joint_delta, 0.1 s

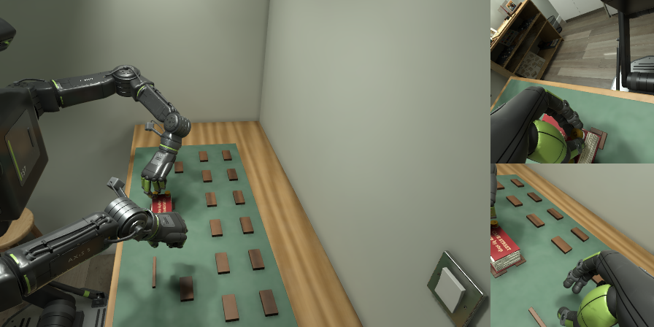R joints 102 73 -105 116 99 -44 20, 440 -223 948, -15 31 -94, 90 43 0, 26, tips 15 26 124, 24 67 125, 6 68 125, -10 40 66, -21 39 59. L joints 94 28 -103 89 131 -69 -82, 411 44 898, 1 0 -100, 66 75 1, 8, tips 15 -35 124, 24 -58 125, 6 -58 125, -10 -42 56, -22 -41 51. Torso joints 379. Base. Camera 482 -881 1587, 19 82 -53, 98 -19 6

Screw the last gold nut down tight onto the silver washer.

R500500500500500500500501t500501501i500500500m500500500r500500500l500500500 L486425511414504351317492t501486495i499507497m500506497r500500500l501501500 B500500500
